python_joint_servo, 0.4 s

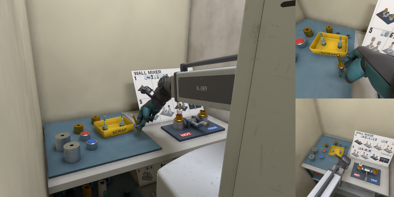R joints 5 78 28 24 -53 2, 628 42 61, -14 43 -89, 97 -12 -21, 16, tips 16 33 122, 23 65 123, 7 63 122, -8 29 64, -17 31 57. Torso joints 699. Base. Camera -147 353 433, 88 -39 -28, -40 -92 2
arm.servo_j([0.093, 1.368, 0.028, 0.415, -0.920, 0.032])
arm.gripper.move(0.016)
arm.move_thumb(0.016, 0.033, 0.122)
arm.move_index(0.023, 0.065, 0.123)
arm.move_middle(0.007, 0.063, 0.122)
arm.move_ring(-0.008, 0.029, 0.064)
arm.move_little(-0.017, 0.031, 0.057)
torso.move(0.699)
base.move(0.000, 0.000, 0.000)

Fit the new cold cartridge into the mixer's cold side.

arm.servo_j([0.200, 1.306, 0.048, 0.821, -0.993, -0.347])
arm.gripper.move(0.002)
arm.move_thumb(0.018, 0.046, 0.117)
arm.move_index(0.023, 0.057, 0.121)
arm.move_middle(0.006, 0.058, 0.120)
arm.move_ring(-0.008, 0.029, 0.063)
